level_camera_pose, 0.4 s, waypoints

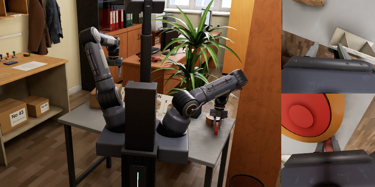R 520 908 1673, -9 95 -30, 95 0 -30, 22. L -167 600 1803, 0 100 0, 99 0 -15, 60. Base. Camera 932, 1 37 93, 100 -2 0
R630727668491595470595500470022 L458650701500600500599500485060 B500500500

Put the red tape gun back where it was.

R630729668491595471595500470042
